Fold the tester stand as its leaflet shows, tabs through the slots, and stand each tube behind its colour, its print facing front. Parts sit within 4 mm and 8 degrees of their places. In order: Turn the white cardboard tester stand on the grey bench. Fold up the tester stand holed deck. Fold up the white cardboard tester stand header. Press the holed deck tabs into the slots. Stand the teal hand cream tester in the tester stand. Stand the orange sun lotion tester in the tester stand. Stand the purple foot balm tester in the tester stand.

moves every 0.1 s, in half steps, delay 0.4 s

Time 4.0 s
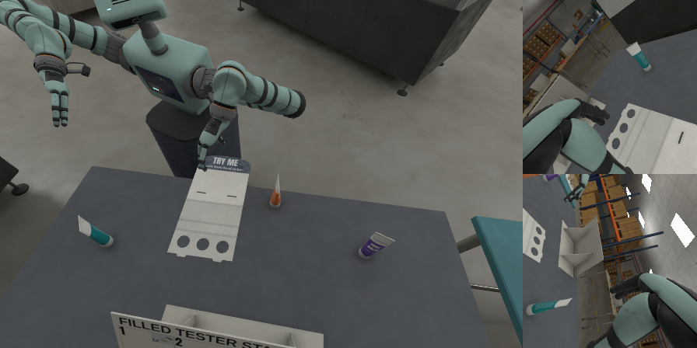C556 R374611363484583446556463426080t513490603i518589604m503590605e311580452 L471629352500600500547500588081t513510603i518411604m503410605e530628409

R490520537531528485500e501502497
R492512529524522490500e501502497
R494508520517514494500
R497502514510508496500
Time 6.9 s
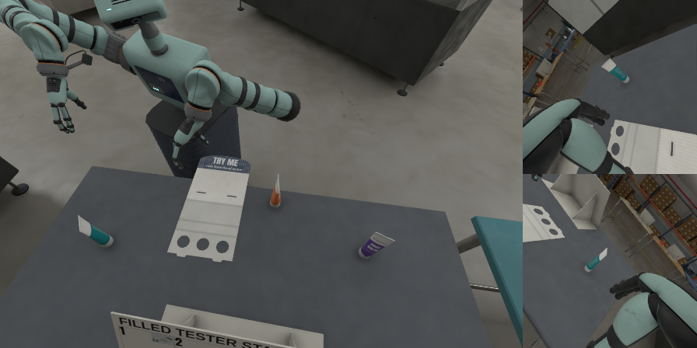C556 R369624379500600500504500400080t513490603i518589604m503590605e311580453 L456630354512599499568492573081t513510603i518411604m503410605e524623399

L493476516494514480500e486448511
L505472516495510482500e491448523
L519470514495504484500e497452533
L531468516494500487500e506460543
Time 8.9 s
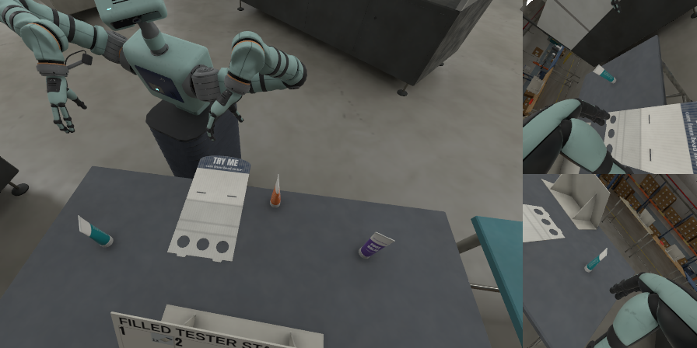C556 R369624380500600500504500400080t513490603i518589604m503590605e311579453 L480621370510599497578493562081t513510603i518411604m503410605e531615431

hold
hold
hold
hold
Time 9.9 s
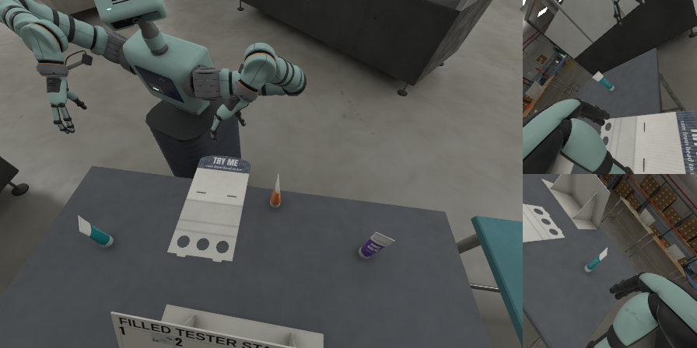C556 R369624379500600500504500400080t513490603i518589604m503590605e311580452 L481624371500600500580500559081t513510603i518411604m503410605e532624432

hold
Rt500498500i500503499m500501500
Rt500492496i500509495m500506497
Rt499486492i500516490m500513492
Rt498483489i500518487m500515490
Rt500486489m500515489
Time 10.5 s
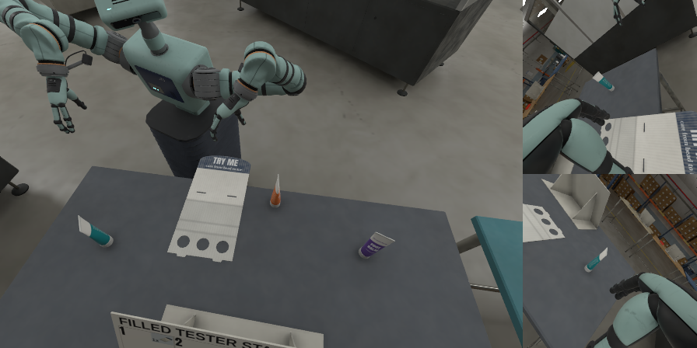C556 R369624379500600500504500400080t513489603i518589604m503590605e311580452 L481624372500600500580500559081t513510603i518411604m503410605e532623433

Ri500508492m500510492
Rm500506495
hold
hold
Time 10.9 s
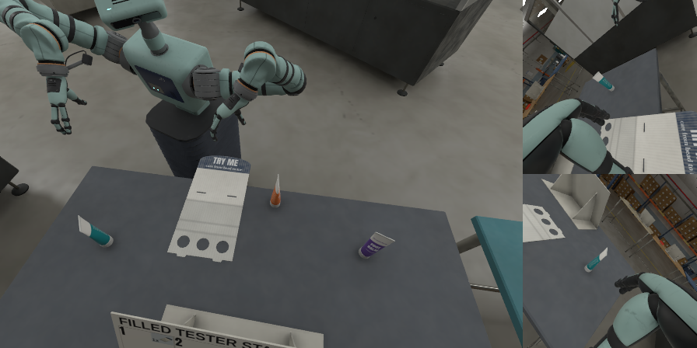C556 R369624379500600500504500400080t511475595i518605596m503603597e311580452 L481624372500600500580500559081t513510603i518411604m503410605e532623433

B499503500
B498508499
B496514497
B494521496
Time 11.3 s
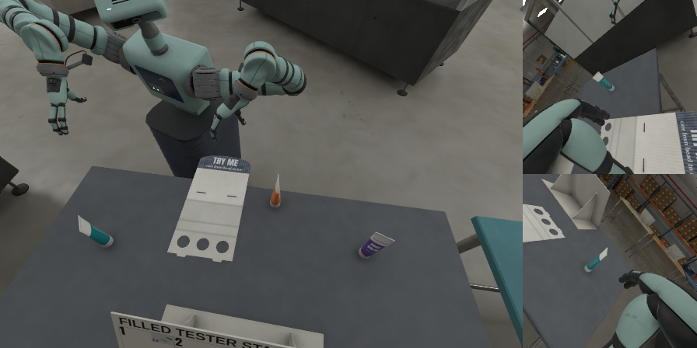C556 R369624379500600500504500400080t512469589i518610590m503611591e311580452 L481624372500600500580500559081t513510603i518411604m503410605e532623433

L506500501 B492528496
B490534495
B488540494
B487545493
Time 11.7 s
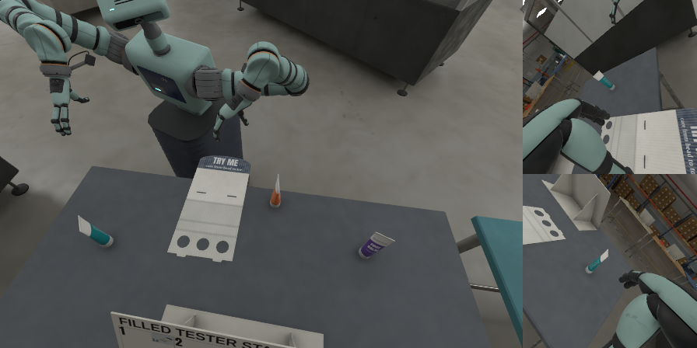C556 R372624379500600500503500400080t513469589i518610590m503611591e315580452 L484623371501600500581499559081t513510603i518411604m503410605e535623431

B486550492
B485554492
B484558491
B483562490
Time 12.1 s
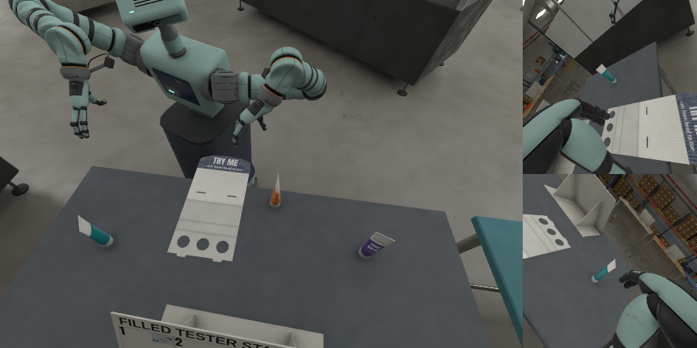C556 R387624376500600500502500400080t513469589i518610590m503611591e329579451 L499624366500600500582500558081t513510603i518411604m503410605e549623427

B482564490
B481566490
L499496503 B481568490
B481569490
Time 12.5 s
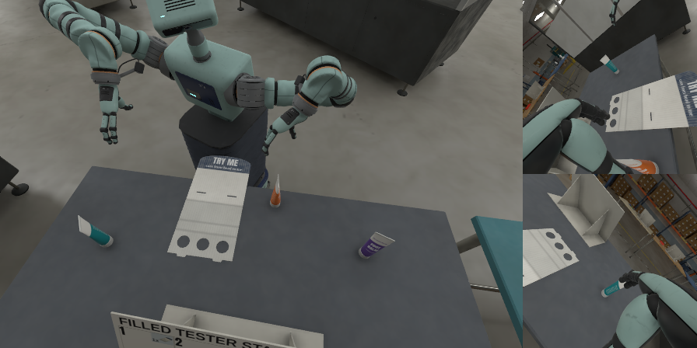C556 R406624372500600500499500400080t513469589i518610590m503611591e352580448 L518624359500600500583500556081t513510603i518411604m503410605e572623418

B481569489
B481568489
B481566490
B481565490
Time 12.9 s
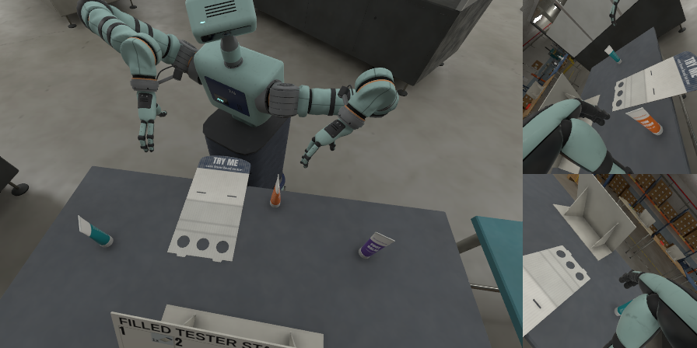C556 R436624365500600500496500400080t513469589i518610590m503611591e380580443 L547624348500600500585500553081t513510603i518411604m503410605e599623406

B482563490
B484559491
B485555492
B485551492
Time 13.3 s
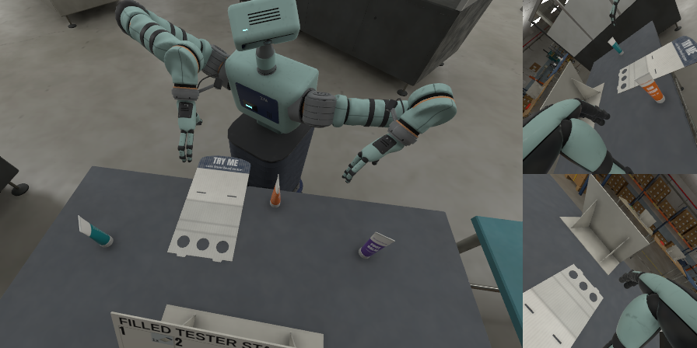C556 R462624358500600500493500400080t513469589i518610590m503611591e409580438 L573624337500600500587500550081t513510603i518411604m503410605e627623394

B487546492
B489541494
B490536495
B491530495
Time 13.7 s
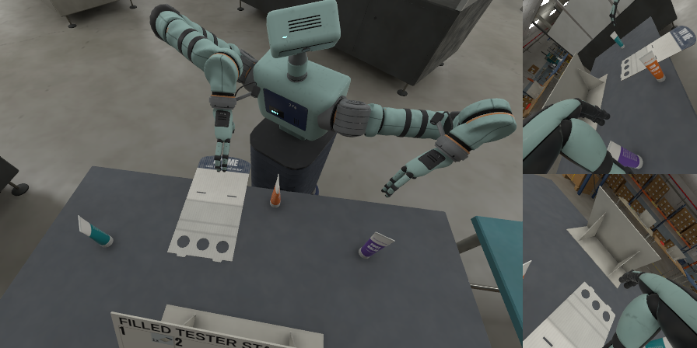C556 R485624351500600500490500401080t513469589i518610590m503611591e435580432 L595624327500600500588500548081t513510603i518411604m503410605e651623382

B493523496
B495516498
B497510499
hold
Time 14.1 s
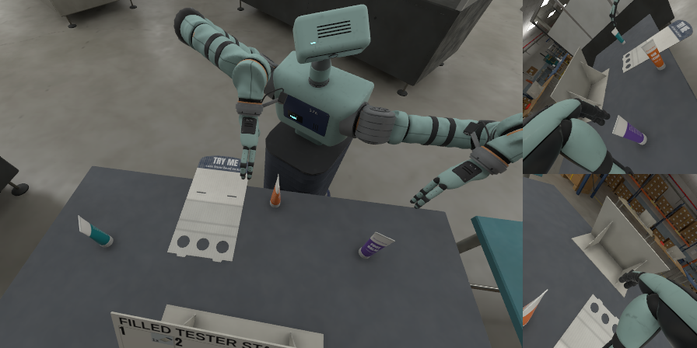C556 R500624346500600500488500401080t513469589i518610590m503611591e453580428 L610624320500600500589500546081t513510603i518411604m503410605e668623373

hold
R497500502500502500500i500499501m500499500
R489508493498512497500t500505505i500493505m500494505
R479516482498522494500t500510509i500489509m500489509
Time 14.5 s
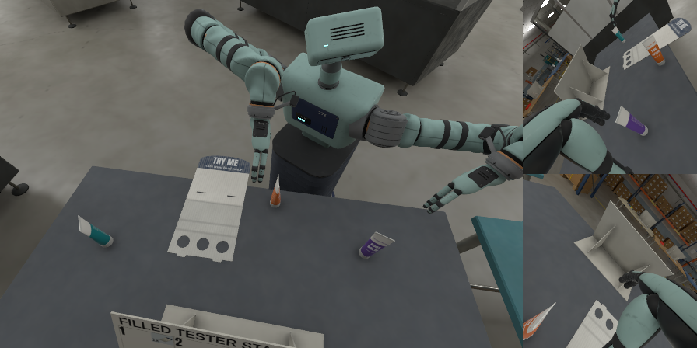C556 R505624344500600500487500401080t513469589i518610590m503611591e460580426 L615624318500600500589500545081t513510603i518411604m503410605e675623369

R471524476497530492500t500507506i500498501m500499500
R462528474495534492500t500509505i500494503m500498500
R460528473495536492500t500499498i500496502m500496502
R462528474495536492500t500498498i500496503m500496503
